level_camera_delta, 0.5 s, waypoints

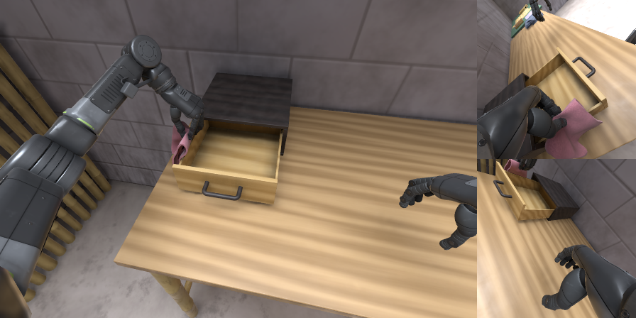R 342 394 211, 0 100 -1, -29 1 96, 73, tips 15 3 124, 21 90 125, 4 91 125, -12 91 122, -27 91 109. L -145 420 497, -11 99 3, -97 -11 20, 0, tips 21 -35 125, 21 -52 126, 5 -48 125, -12 -47 122, -28 -49 109. Base. Head 11 43. Camera 556, -1 73 69, 100 1 0

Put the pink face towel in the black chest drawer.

R500500500500500500501t500501500i500501500m500500500r500501500l500502500 L606574479505500526500t500457476i497527485m500511493r500499500l500499500 B500500500 E499500
